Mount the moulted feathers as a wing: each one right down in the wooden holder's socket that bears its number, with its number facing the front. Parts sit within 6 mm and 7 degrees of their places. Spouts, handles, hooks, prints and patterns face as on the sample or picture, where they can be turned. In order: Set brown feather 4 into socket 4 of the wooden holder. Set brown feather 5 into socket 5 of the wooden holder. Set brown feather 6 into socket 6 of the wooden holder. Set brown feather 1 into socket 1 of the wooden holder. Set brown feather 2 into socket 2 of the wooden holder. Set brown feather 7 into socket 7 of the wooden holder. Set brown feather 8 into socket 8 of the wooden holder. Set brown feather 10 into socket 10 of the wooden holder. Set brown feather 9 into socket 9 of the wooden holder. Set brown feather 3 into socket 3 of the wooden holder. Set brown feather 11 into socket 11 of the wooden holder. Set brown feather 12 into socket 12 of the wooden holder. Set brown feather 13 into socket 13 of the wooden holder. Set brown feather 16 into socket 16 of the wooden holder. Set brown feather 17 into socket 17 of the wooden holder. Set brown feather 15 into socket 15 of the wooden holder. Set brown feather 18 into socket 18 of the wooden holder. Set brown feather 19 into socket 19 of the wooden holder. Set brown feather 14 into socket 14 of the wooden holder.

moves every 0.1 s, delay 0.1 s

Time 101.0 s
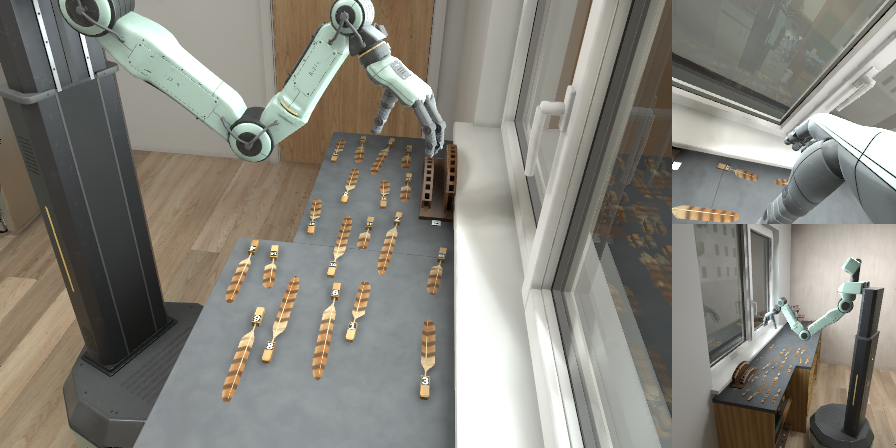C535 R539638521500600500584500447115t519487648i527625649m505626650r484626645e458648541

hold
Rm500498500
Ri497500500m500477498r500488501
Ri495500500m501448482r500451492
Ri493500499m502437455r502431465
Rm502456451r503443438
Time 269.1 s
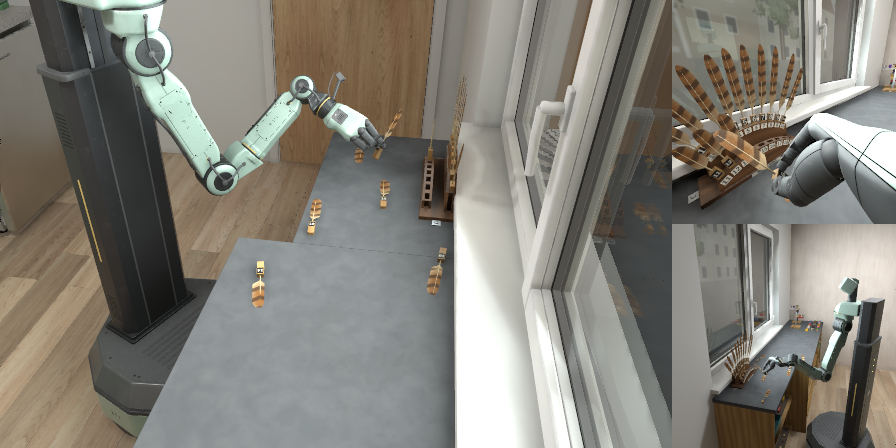C535 R536694621575565512529485405003t518538649i522567651m508554576r487552567e420709603

R527494475517521478500
R530495474517521478500
R533496473517520479500
R533499475514517483500
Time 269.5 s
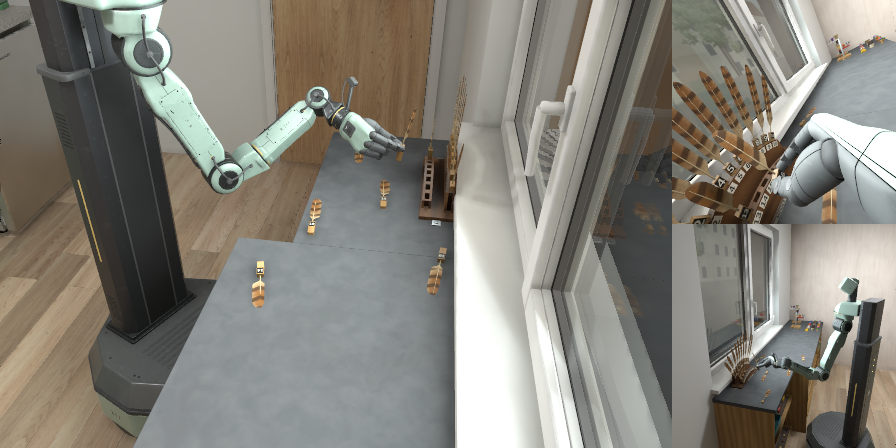C535 R551690608595532496493510401003t518538649i522567651m508554576r487552567e428706604

R532504480510512488500
R525508488506507493500
R517509494
R509506499
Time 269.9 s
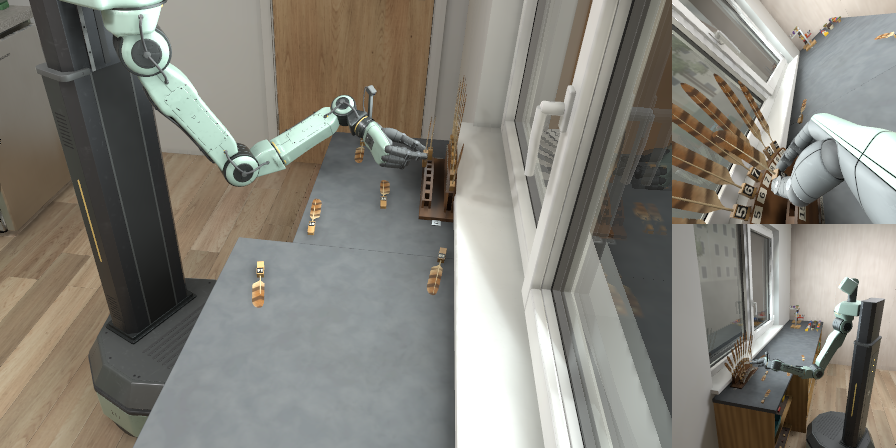C535 R562692601597521487483522404003t518538649i522567651m508554576r487552567e437702605

R503502500
R500501500501500500500t503514496i502486495
Rt503509498i501491497
hold
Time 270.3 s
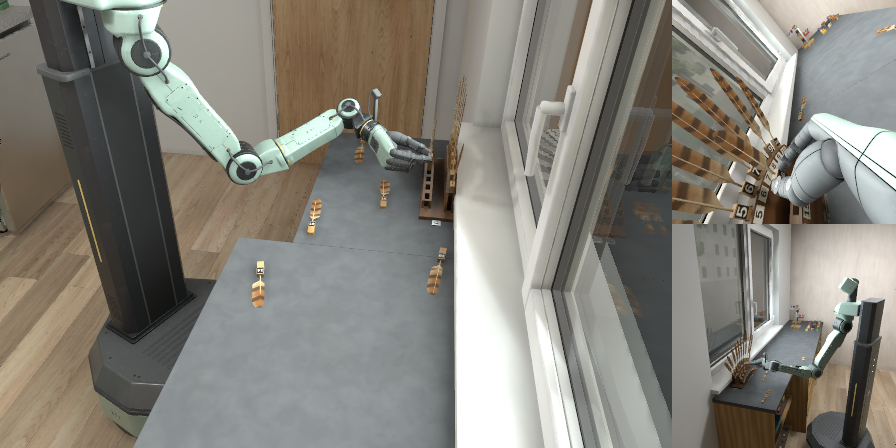C535 R564693601597521487483523404004t518538649i522567651m508554576r487552567e437701605

R499500499500502500500t503510498i502490497
R499500498500505500500
R500502498500504500500
R500505500
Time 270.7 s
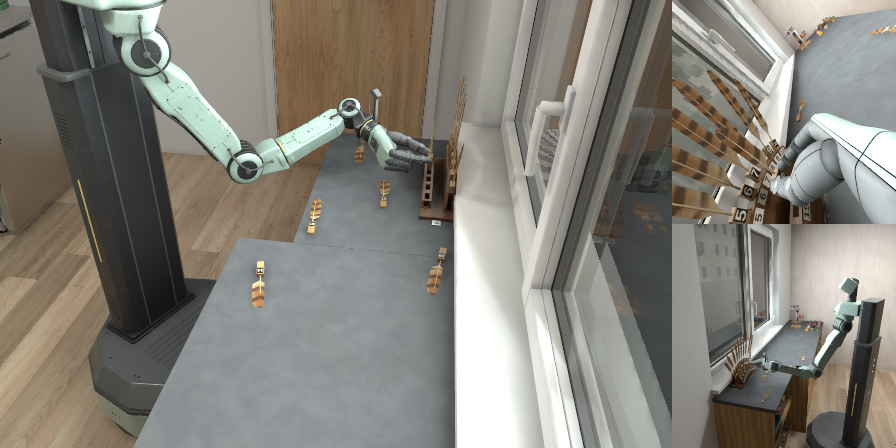C535 R563694600596521483479523405004t519538649i522568651m508554575r487552567e439700606

R500506500
R500507501
R500506501
hold
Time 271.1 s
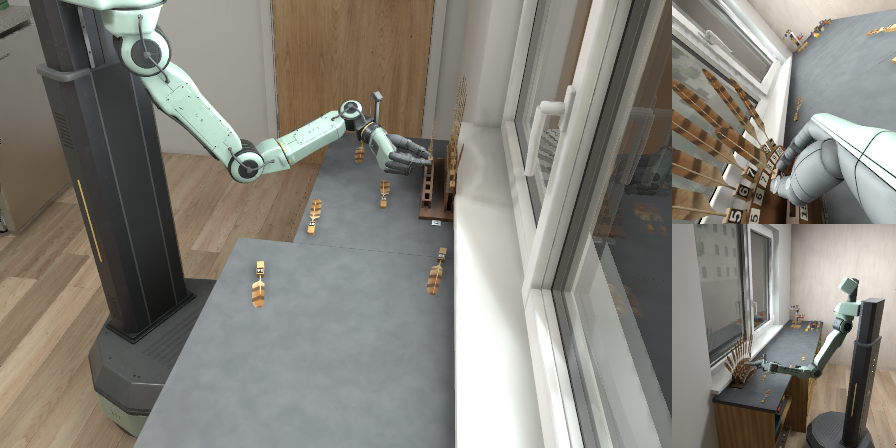C535 R564696601596520483478523405004t520538649i522568651m508554575r487552567e438701606

Rt501512497i501488496
Rt501514496i502486495
Rt501516495i502484494
R500503500t502517495i503483494
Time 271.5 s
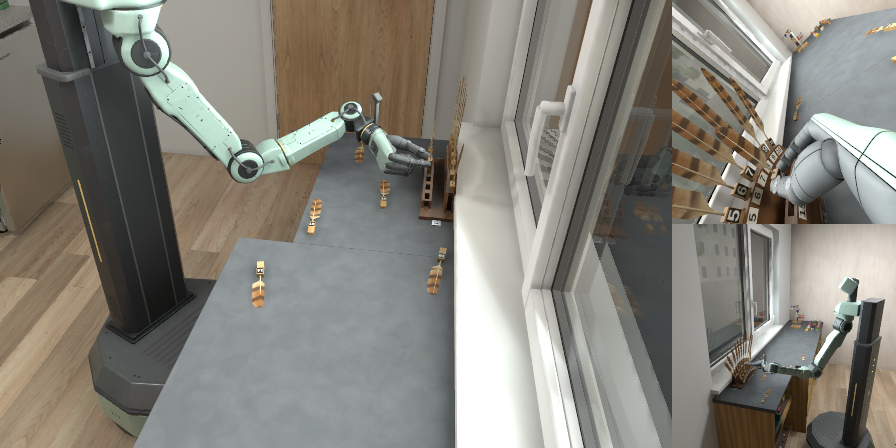C535 R563696601596520483478523405004t519538649i522567651m508554575r487552567e438701606

R500504500i503482493
R501506500t502518494
R501508501500500501500t501517495i502483494
R501509502
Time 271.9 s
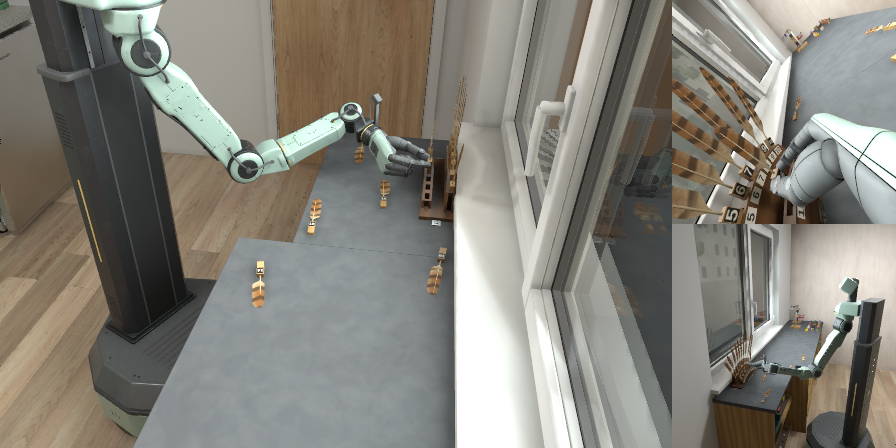C535 R564698601596520483478523405004t520538649i522567651m508554575r487552567e438701606

R501511502
R501510502
hold
R500505501
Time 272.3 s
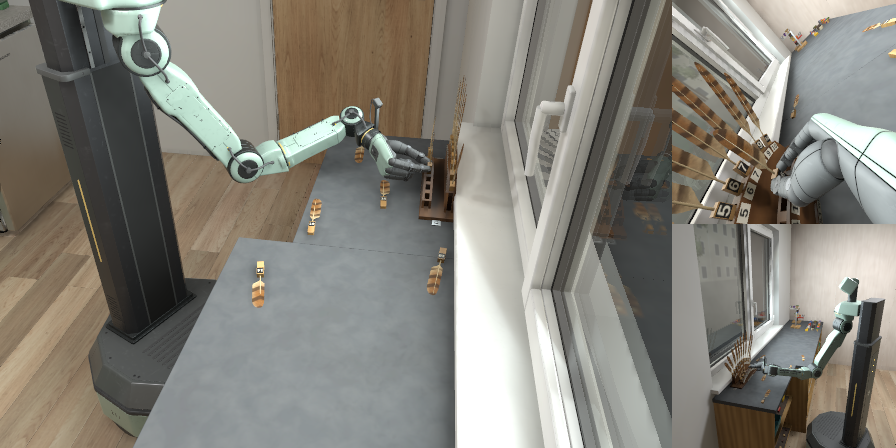C535 R564701601596520482478523405004t519538649i522567651m508554575r487552567e438701606

Rt501516495i503484494
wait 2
Rt500515496i502485495
R500504501t500507498i501493497
R499504501t499500500i499500500
R497503501t500499500
R495501501i500501500
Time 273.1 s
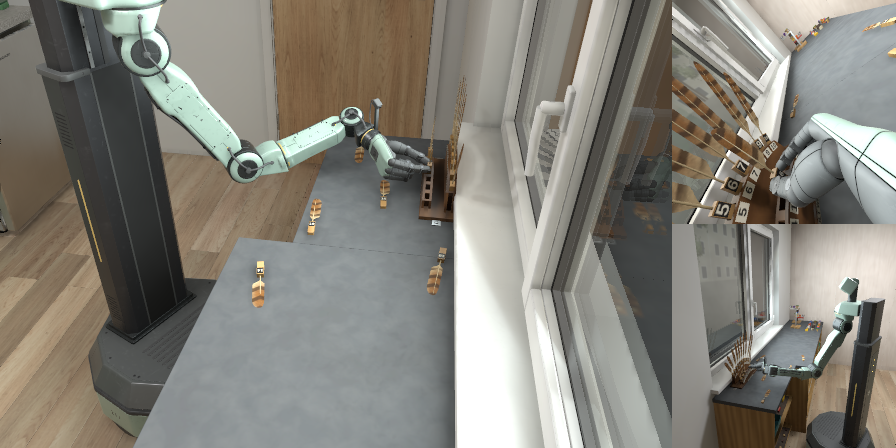C535 R563702601596521483478523405006t520536649i522568651m508554575r487552567e437701606

R491498502t500499500
R487496505i500502500
R481496513498498502500t500496500i499507500m500499505r500498504
R477497522496494504500t500493499i498511499r500497507
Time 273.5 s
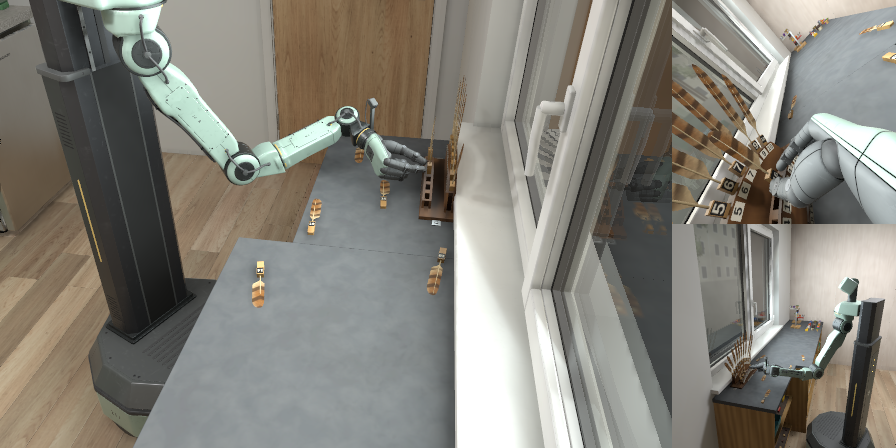C535 R559701603596521483478522405007t520535649i523570651m508554576r487552567e433703606

R475499530492487509500i498510499m500499509r500498509
R477499534489481513500t499497500m500500505r500499507
R480500536486477516500t499500500m500501505r500500505
R483500537485475518500t500502500m500500503
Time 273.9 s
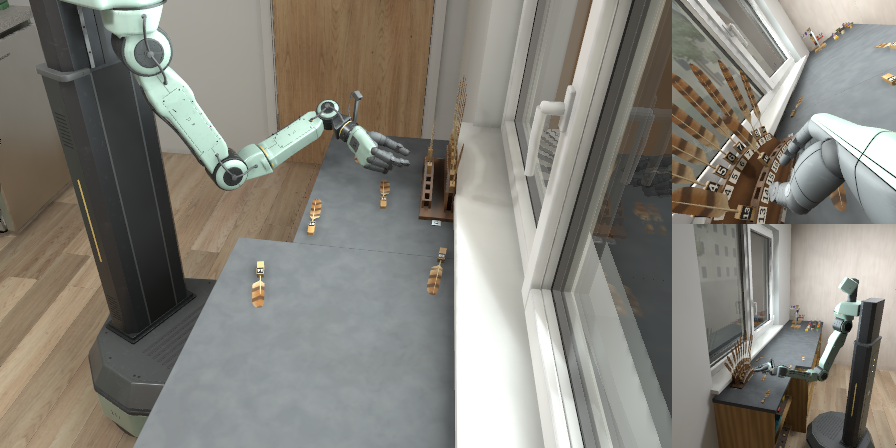C535 R548701618593536501498507400019t519529649i521581650m508553584r487549577e423708605

R486500535485475518500m500500503
R487501534485475517500t500502500m500500502
R488501534485475517500m500500502
R489501534484474518500
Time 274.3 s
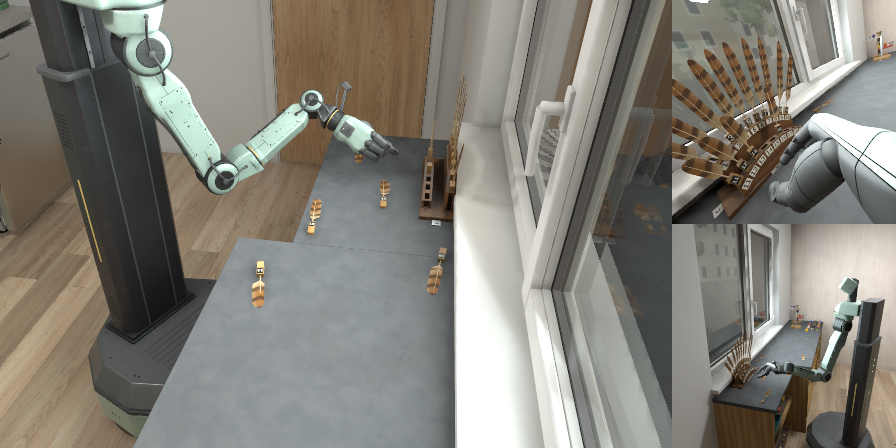C535 R541702634576562522536489407016t519531648i521581650m508553588r487549579e420709605

R489501535484473519500
R489502537484473519500m500500501
R488503539484473519500
R488503541484473520500r500499501
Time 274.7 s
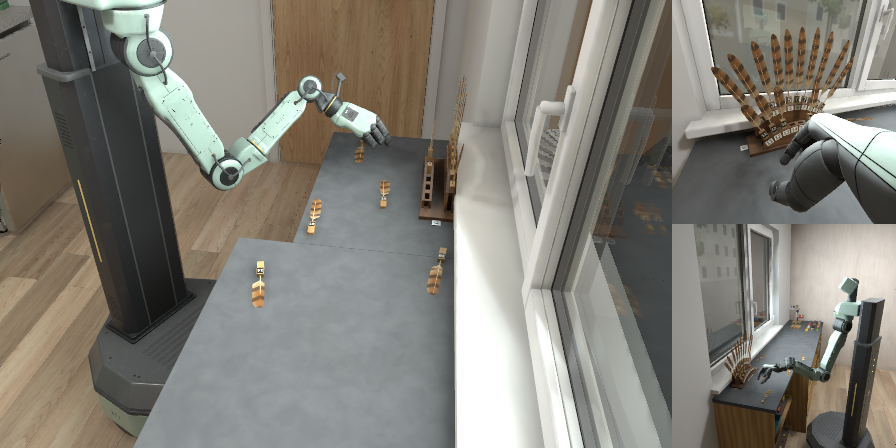C535 R534704650544585528572484433016t519532648i521581650m508553589r487549579e426706610

R488505542484474519500
R487507542485476517500
R488510539488480514500
R489513533492486510500
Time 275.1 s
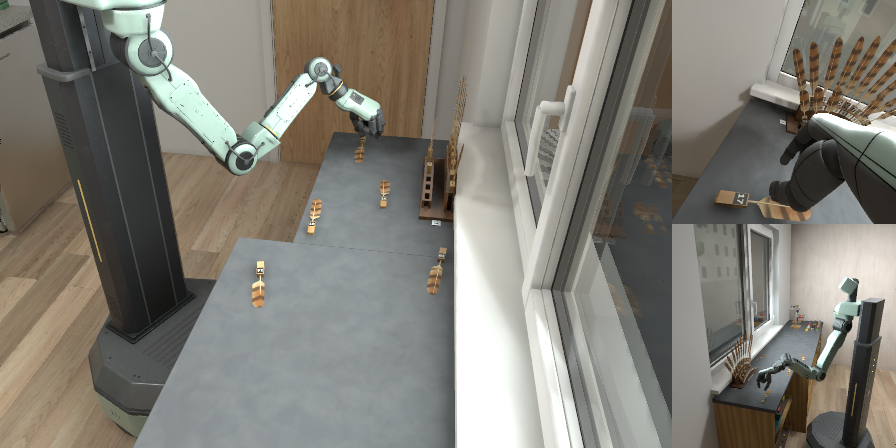C535 R527708669511598516594495468016t519532648i521581650m508553589r487548580e434698620

R492515521496492506500
R496514510499496503500
R499509502500499501500
R500504500
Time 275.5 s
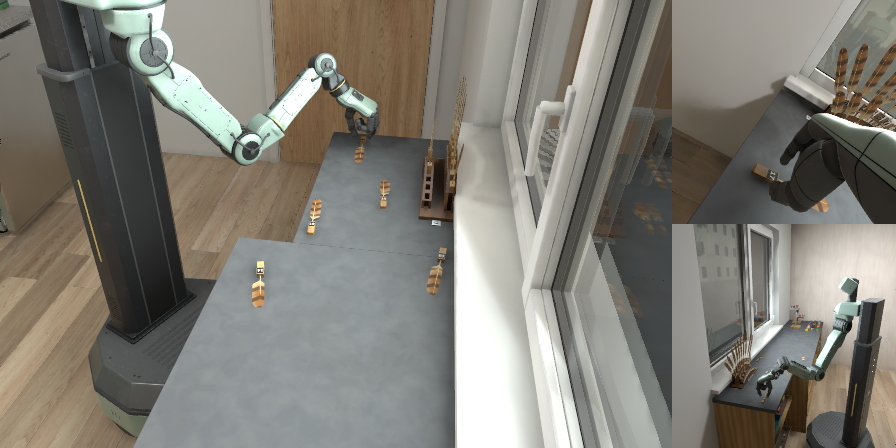C535 R524714676501599510598501478016t519532648i521581650m508553589r487548580e435697623

hold
hold
R500501499
R500507498t500503500i500497500
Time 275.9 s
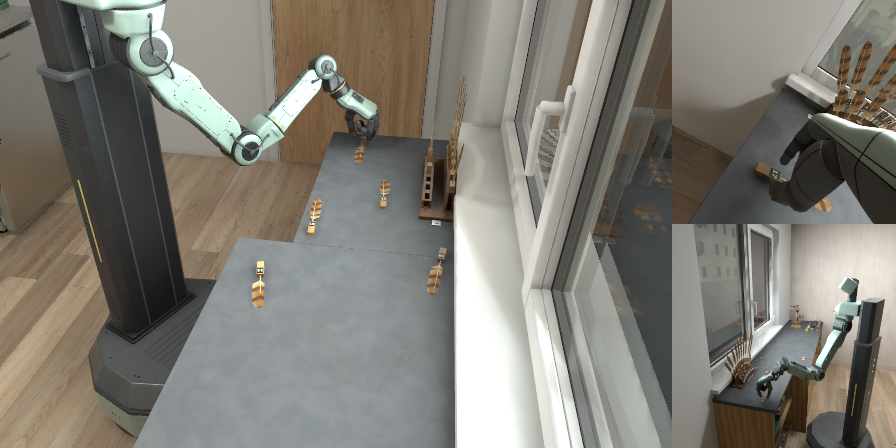C535 R524715676501599510598501478016t519532648i521581650m508553589r487548580e435697623

R501512498t500504500i500496500
R501511499t500504500i500496500
R500506499t500504500i500495500
Rt500503500i501495500
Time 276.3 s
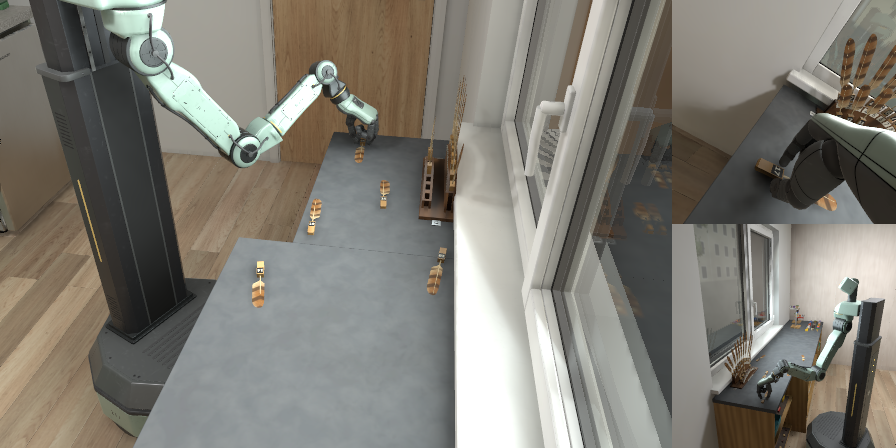C535 R524718676501599510598501478008t520537648i521576650m508553589r487548580e434698621

R500501500t500503500i501495500
R500502500t500503500i501495500
Rt500504500i501495500
Rt500499500i500499500
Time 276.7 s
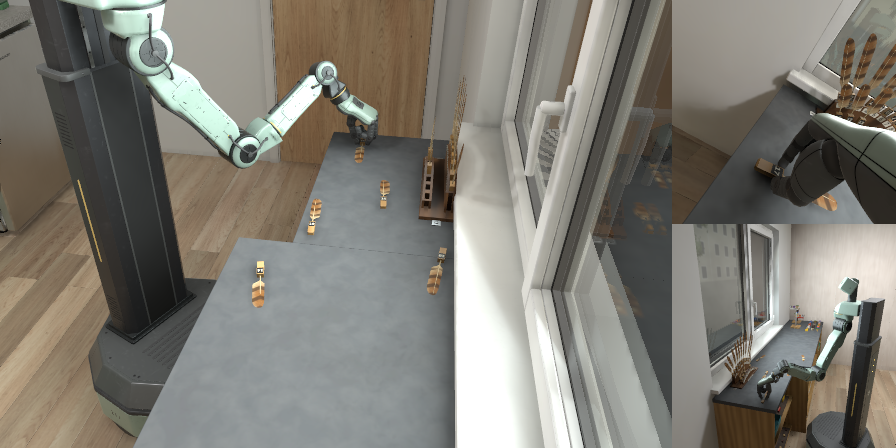C535 R524718676502599510598501478004t520539649i521572651m508553590r487548580e434698621

R499501500502500500500t500504499i500495498m500500499r500500499
R499500498508500499500t500509497i501490496m500499496r500500496
R499498496515500498500t501513496i502488496
R499497496519500498500m500500496r500500496
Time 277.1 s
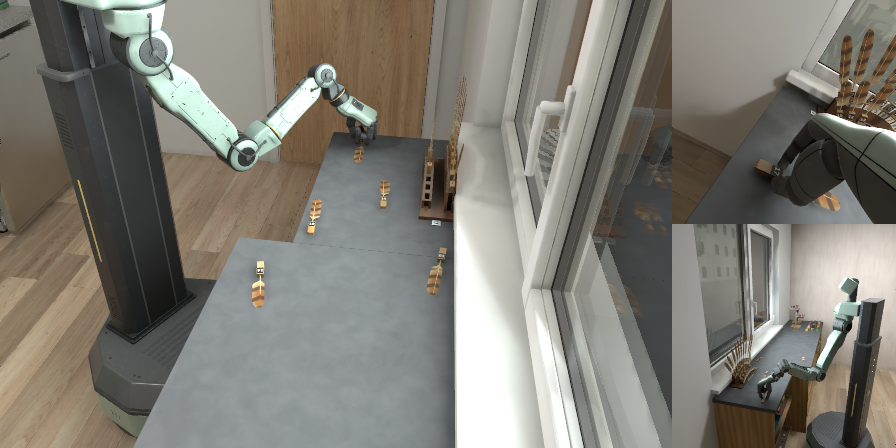C535 R524718676503597522598502478002t520540648i521570650m508552586r487548577e431701617

R500499496520500498500m500500496r500500496
R500501496520500498500m500500496
R499501496518500498500i502488496m500500496r500501497
R500495497512500497500m500500496r500501497
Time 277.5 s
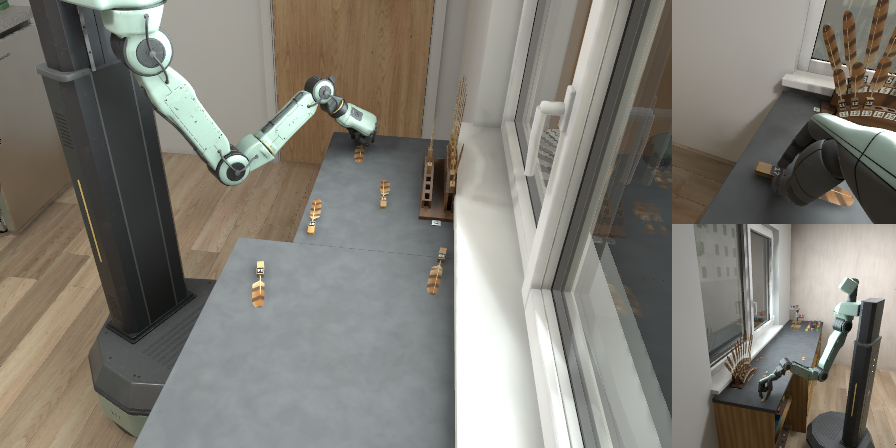C535 R524718675506587549598505479002t519541648i522571650m508552581r487548573e425706607

R501488495505500496500
R505481486501498494500m500500497r500501497
R509478476499495491500
R513477466494489487500t502511497m500501498r500501498
